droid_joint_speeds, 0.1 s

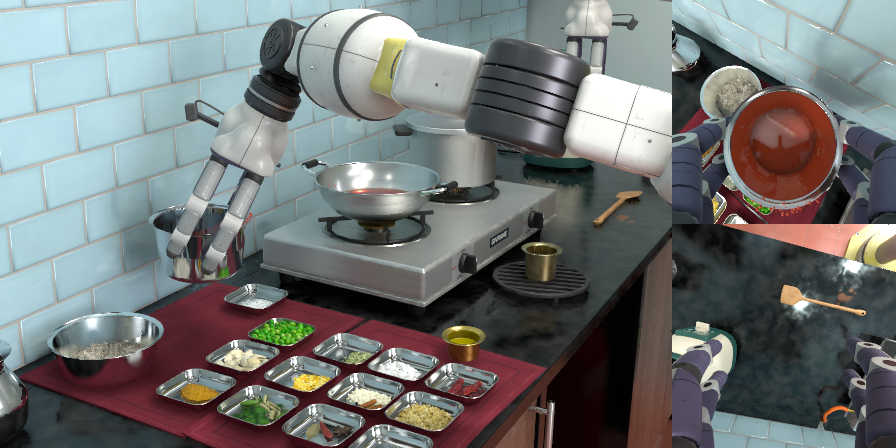R joints 1 107 9 88 107 -100 -89, 517 -867 239, 0 0 -100, 0 100 0, 202, tips 29 -117 235, 29 116 235, -29 116 235, -29 -116 235. L joints 106 11 -107 54 -94 74 -29, 1046 187 169, 46 14 -88, 30 -96 1, 138, tips 30 85 234, 29 -78 234, -29 -76 235, -29 74 235. Torso joints 570. Camera 390 1494 655, 29 -90 -31, -95 -31 -1

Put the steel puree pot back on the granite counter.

[-0.01, 0.00, 0.00, -0.01, 0.00, 0.00, 0.00, 0.00, 0.000, 0.000, 0.000, 0.000, 0.000, 0.000, 0.000, 0.000, 0.000, 0.000, 0.000, 0.000, -0.17, -0.14, -0.07, -0.24, -0.05, 0.05, 0.33, 0.39, 0.000, 0.000, 0.000, 0.000, 0.000, 0.000, 0.000, 0.000, 0.000, 0.000, 0.000, 0.000, 0.000]
